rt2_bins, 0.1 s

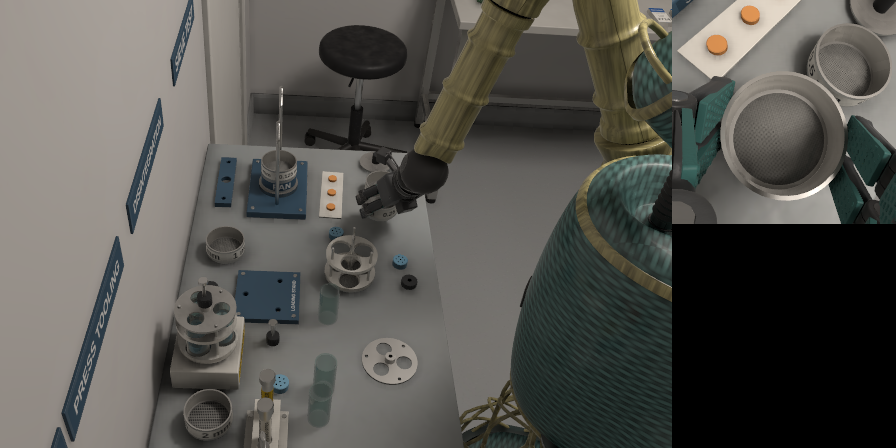R 545 -157 873, 44 -39 -81, -66 -75 1, 77. Camera 187 951 1868, 28 -68 -68, -90 -44 7

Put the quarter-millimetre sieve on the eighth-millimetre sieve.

0 137 126 134 128 128 142 102
